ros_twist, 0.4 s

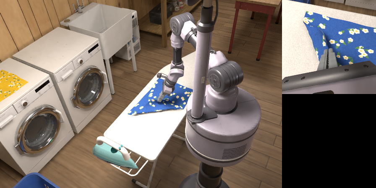R 409 211 948, 11 40 -91, 96 -29 -1, 3. Camera -761 487 2137, 72 -10 -68, -21 -97 -8

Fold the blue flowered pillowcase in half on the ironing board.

twist: {linear: {x: 0.198, y: -0.147, z: -0.064}, angular: {x: 0.01, y: -0.01, z: -1.07}}
gripper: {position: 0.000}
